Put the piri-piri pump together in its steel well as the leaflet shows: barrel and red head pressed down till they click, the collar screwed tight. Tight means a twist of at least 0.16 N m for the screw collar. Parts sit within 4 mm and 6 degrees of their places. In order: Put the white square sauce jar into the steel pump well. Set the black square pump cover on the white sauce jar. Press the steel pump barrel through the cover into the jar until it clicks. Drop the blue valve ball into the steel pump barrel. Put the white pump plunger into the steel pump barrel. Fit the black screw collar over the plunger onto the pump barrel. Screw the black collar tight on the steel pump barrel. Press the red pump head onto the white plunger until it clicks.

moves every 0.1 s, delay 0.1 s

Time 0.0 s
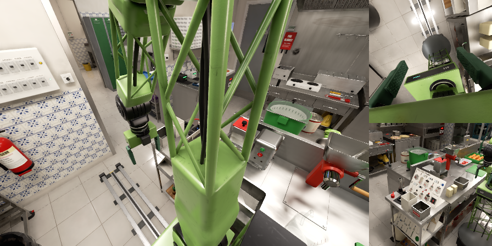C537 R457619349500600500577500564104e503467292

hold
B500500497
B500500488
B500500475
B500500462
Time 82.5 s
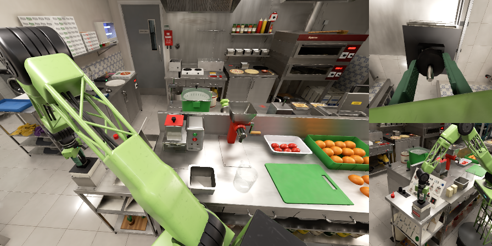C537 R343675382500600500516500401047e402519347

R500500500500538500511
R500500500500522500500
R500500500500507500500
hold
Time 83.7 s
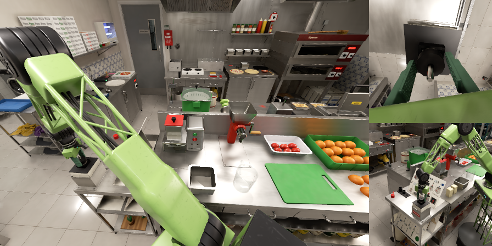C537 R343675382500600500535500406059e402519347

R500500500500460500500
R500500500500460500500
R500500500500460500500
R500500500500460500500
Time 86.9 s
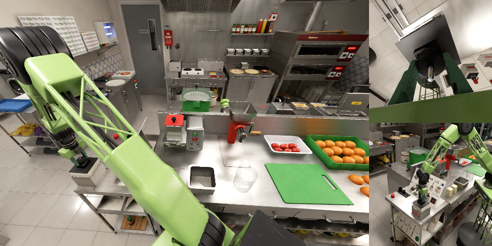C537 R343675382500600500536500593049e403519347

R500500500500540500500
R500500500500540500500
R500500500500540500500
R500500500500540500500
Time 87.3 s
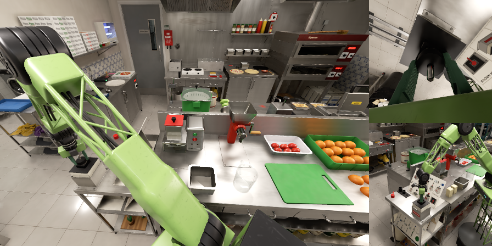C537 R343675382500600500583500556049e402519347

R500500500500541500500
R500500500500541500500
R500500500500540500500
R500500500500540500500
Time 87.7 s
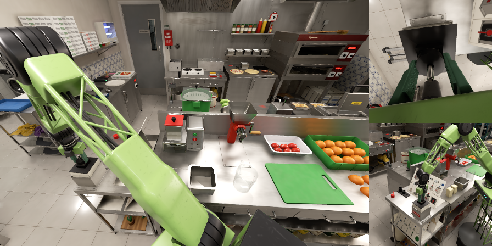C537 R342675382500600500600500499049e402519347

R500500500500540500500
R500500500500540500500
R500500500500540500500
R500500500500540500500
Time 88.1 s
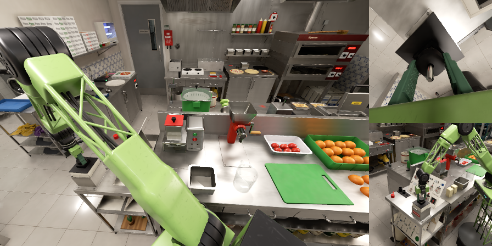C537 R342675382500600500582500443049e402519347

R500500500500538501500
R500500500500528501500
R500500500500519500500
R500500500500515500500
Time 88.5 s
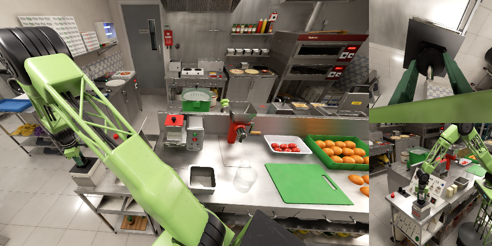C537 R342675382500600500542500409049e402519347

R500500500500514500500
R500500501500514500500
R500500501500514500500
R500500501500514500500
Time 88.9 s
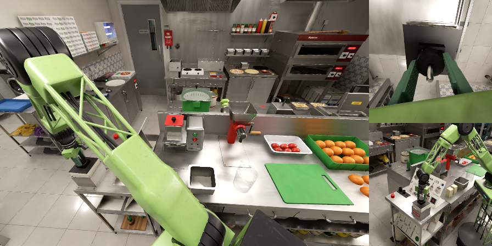C537 R342675382500600500522500402049e402519347

R500500501500514500500
R500500501500511500500
R500500501500507500500
R501500501500506500500
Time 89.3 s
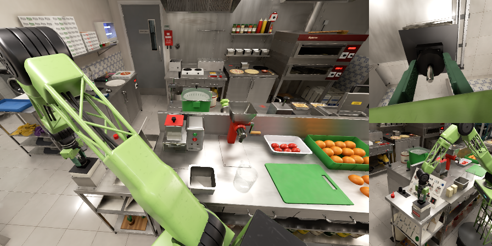C537 R342675382500600500505500400049e402520347

R500500500500499500500
hold
R500500500500499500500
hold
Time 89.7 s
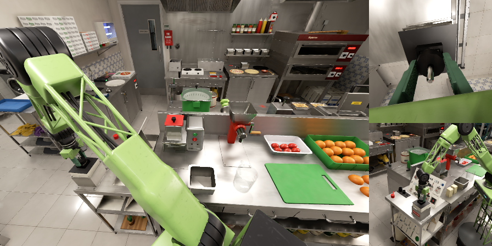C537 R342675382500600500504500400049e402519347

R500500500
R500500500500500500513
hold
hold
hold
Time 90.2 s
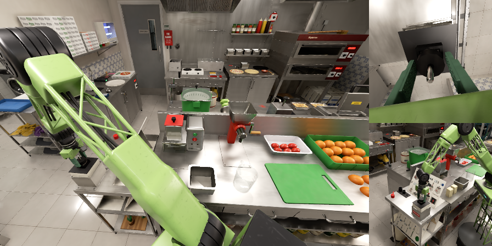C537 R343675382500600500504500400062e402519347

hold
hold
R499494500
R499486500
R500476500
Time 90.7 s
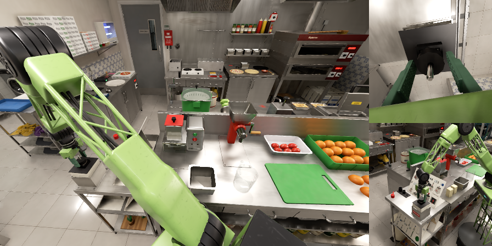C537 R342674382500600500504500400062e403519346

R500469500
R500467500
R500471502
R500481511500498500500
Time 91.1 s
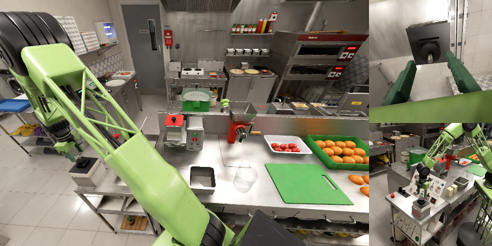C537 R342661382500600500504500400062e408512343

R500491522500495500500
R499498536500492500500
R499500549500490500500
R500501558500488500500
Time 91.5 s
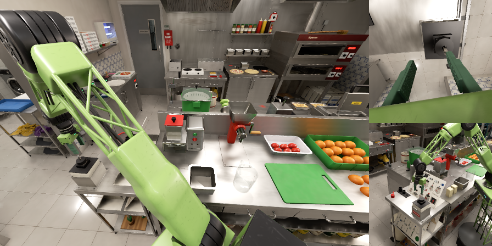C537 R342657394500600500513500401062e411512347

R499501563500486500500
R499500565500486500500
R500500565500486500500
R500501565500486500500
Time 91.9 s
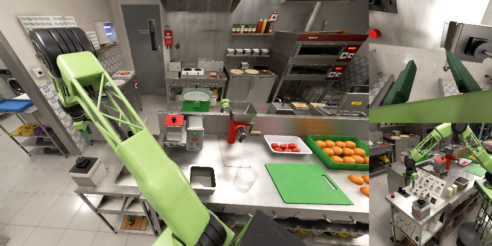C537 R342657421500600499532499405062e412520362

R500500564501486500500
R499501565501486500500
R499501565501487501500
R499501565500487501500
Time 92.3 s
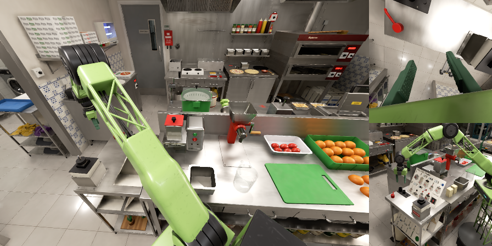C537 R342657449501600499552499414062e412532378

R500503563500486500500
R500510556501488500500
R499518546501490500500
R499526532501493501500
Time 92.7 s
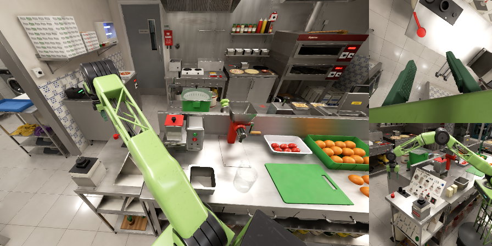C537 R342660475501600499567499426062e412549394

R499532520501496501500
R500534510501498500500
R500536505
R500537501
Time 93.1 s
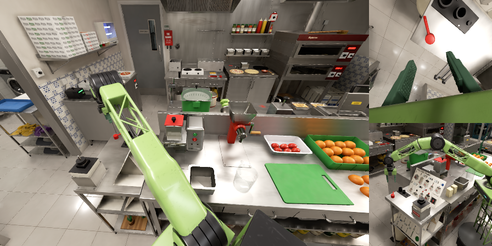C537 R341673483500600500571500430062e410562402

R500537500
R500536500
R500537500
R500537499
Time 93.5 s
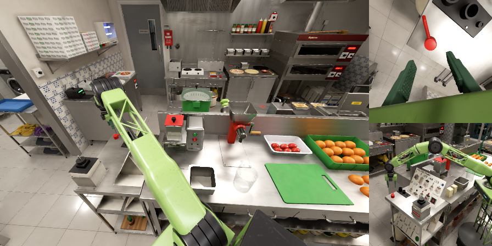C537 R341689483500600500571500430062e407570405

R500534499
R500527500
R500518500
R500509500
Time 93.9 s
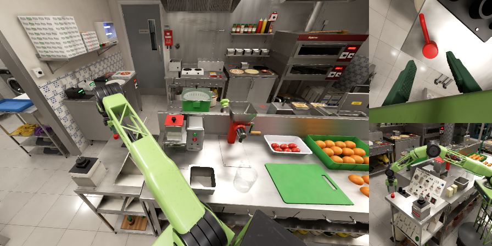C537 R341703483500600500571500430062e405578407

hold
hold
hold
R500504500
R501509500
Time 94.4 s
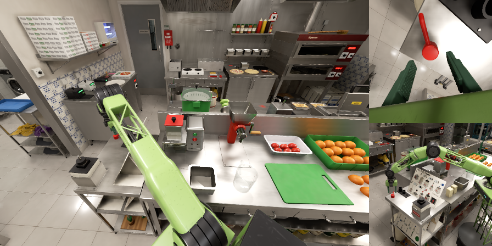C537 R341704483500600500571500430062e405580408

R501517500
R500522501
R500525501499501500500
R500525500
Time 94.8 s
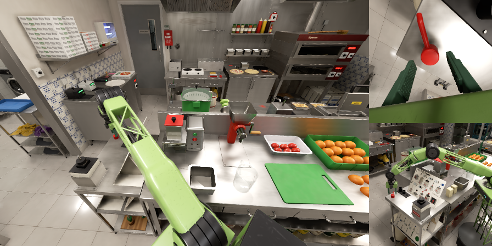C537 R342711483500600500571500430062e404584409

R500519500
R500511500
R500505500
R500502500
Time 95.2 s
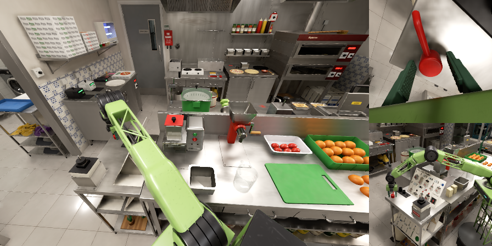C537 R342719483500600499570499429062e403590410

R500500500500500500460
R500500500500500500460
R500500500500500500460
R500500500500500500460
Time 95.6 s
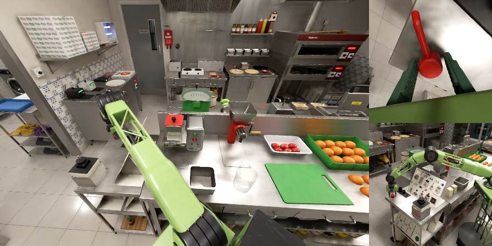C537 R342719483500600499570499429046e403590410

R500500500500500500490
R500500500500500500490
R500500500500500500490
hold
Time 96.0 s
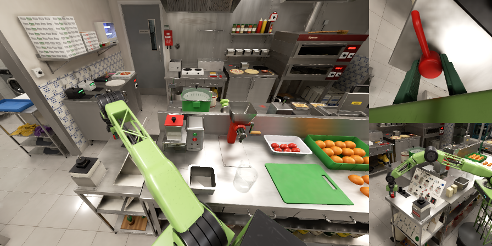C537 R342719483500600499570499429039e403590410

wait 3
R500494500
R500486499
R500474496
R500464492
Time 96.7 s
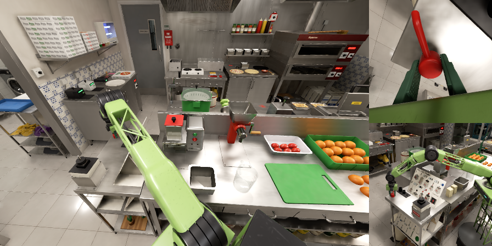C537 R342715482500600499570499429039e403588410

R500452487
R500445482
R500442479
R500441479
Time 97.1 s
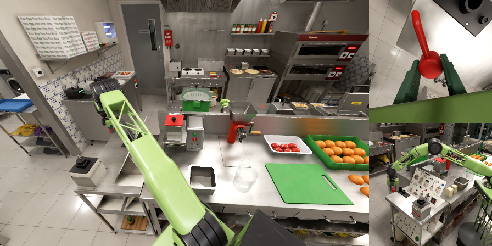C537 R342694476500600500570500429039e405572404

R500441479
R500442478500498500500
R501446472500492500500
R501452466499485500500
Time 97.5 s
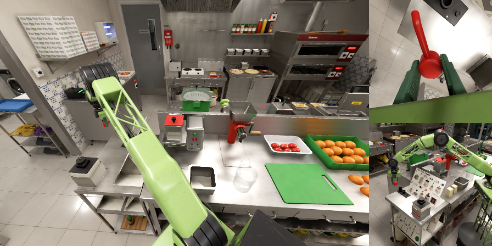C537 R342669467500600500572500431039e409552394

R500465457499476499500
R500478452500467499500
R500489451500463500500
R501495452499462500500
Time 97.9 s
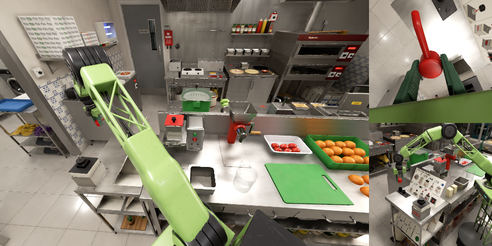C537 R342656448500600500594500465039e412534380

R501500454499462500500
R500500454500462500500
R500500454500463500500
R500499454500463499500
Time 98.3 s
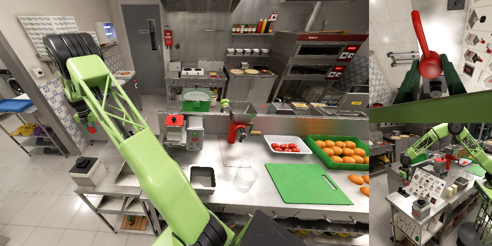C537 R342655428500600500598500521039e413524368

R500500454500462499500
R500499454499462500500
R501500454499462500500
R501500455500462500500
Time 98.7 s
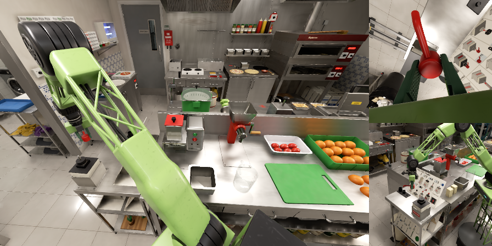C537 R342655408500600500571500570039e412517357

R500500454500463500500
R500499457500465500500
R500502464499470500500
R500504472499476500500
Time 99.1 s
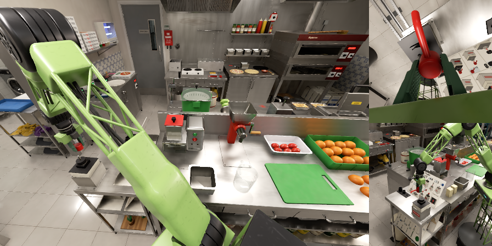C537 R342655389500600501524499597039e412511346

R500508484500486500500
R500509492500494500500
R500507497
hold
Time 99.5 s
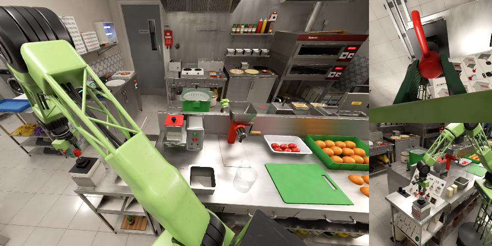C537 R343659382500600500506500600039e410510342

R501500500500500500500
hold
hold
R499503501
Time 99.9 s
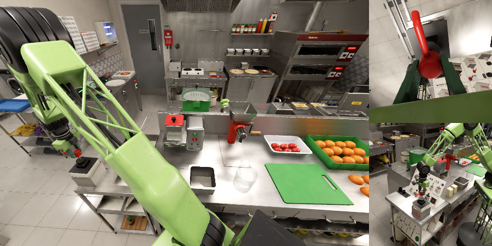C537 R343659382500600500506500600039e410511342

R499507501
R499509500
R500508500
R500505500
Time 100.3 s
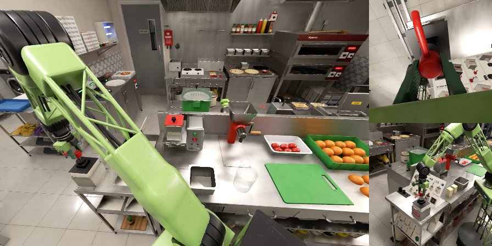C537 R342662382500600500506500600039e409512343

hold
hold
R500504500
R500507500
R500510500
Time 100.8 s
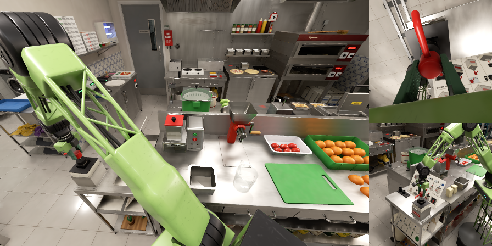C537 R342663382500600500506500600039e408513343

R500512500
R500514500
R500516501
hold
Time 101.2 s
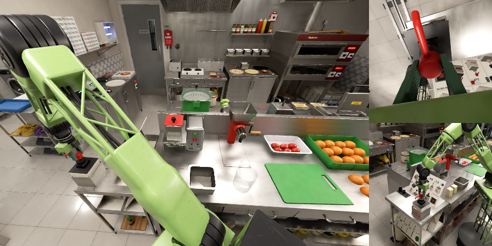C537 R342665382500600500506500600039e407514344

hold
R500512500500500499500
hold
hold
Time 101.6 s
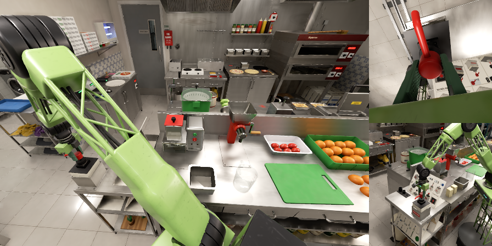C537 R342665382500600501506499600039e406514344

R500509501
R500506501
R500503500
R500500500500500500517
hold
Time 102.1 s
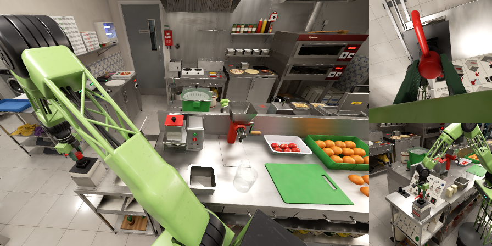C537 R342665382500600500506500600039e407514344

hold
hold
R500498500
R500494500
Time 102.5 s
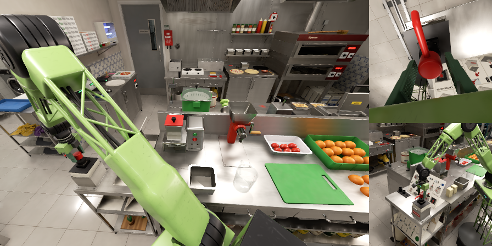C537 R342665382500600500506500600056e407514344

R500487500
R500475500
R500465500
R500460500
